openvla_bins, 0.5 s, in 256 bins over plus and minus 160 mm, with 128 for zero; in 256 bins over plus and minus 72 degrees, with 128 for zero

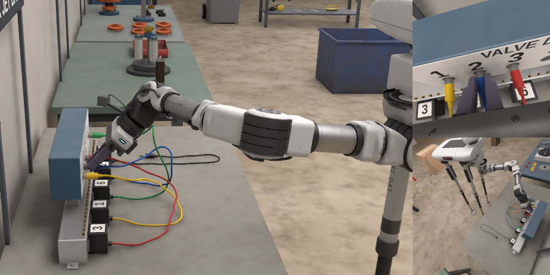R -274 63 1553, -69 70 17, -12 -35 93, 13. Base. Camera 760, 3 -93 -35

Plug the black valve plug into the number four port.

128 128 128 128 128 128 66 128 128 128
